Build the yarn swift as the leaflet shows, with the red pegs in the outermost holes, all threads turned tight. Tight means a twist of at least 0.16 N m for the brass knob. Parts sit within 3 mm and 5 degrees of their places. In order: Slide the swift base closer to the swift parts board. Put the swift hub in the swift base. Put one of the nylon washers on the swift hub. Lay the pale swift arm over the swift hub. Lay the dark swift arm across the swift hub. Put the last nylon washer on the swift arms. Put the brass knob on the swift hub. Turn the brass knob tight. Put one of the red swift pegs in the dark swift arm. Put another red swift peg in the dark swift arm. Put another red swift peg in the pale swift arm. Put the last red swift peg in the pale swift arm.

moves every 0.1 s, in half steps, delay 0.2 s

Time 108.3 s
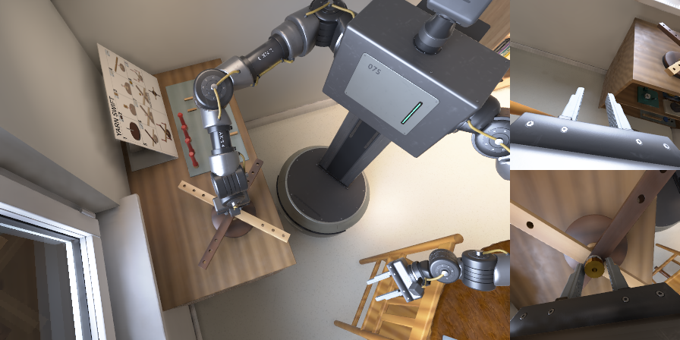C569 R484758312500600499590500543039e474659365 L595746246432567470460500592041e703677262

R500498500500388500500
R501500502500388500500
R500498500500386500500
R498500501500388500500e503486494
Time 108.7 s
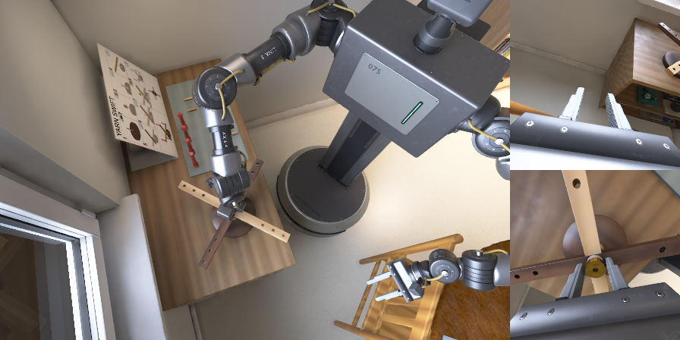C569 R484758312500600500533500594039e475654363 L595746246432567470460500592041e703677262

R500500500500388500500e498500501 Le500500500
R501500502500388500500e496510505
R500500500500388500500
R498500501500390500500e498500501 Le500500500
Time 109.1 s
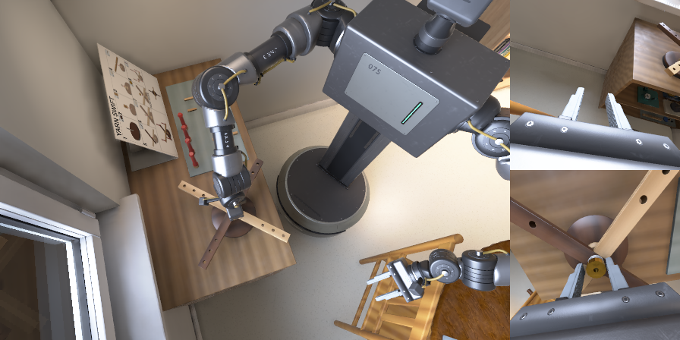C569 R484758312500600500455500590039e476651362 L595746246432567470460500592041e703677262

R500500500500388500500e498500501 Le500498500
R501500502500386500500e498502501
R500500500500386500500e500498500 Le500500500
R498500501500388500500
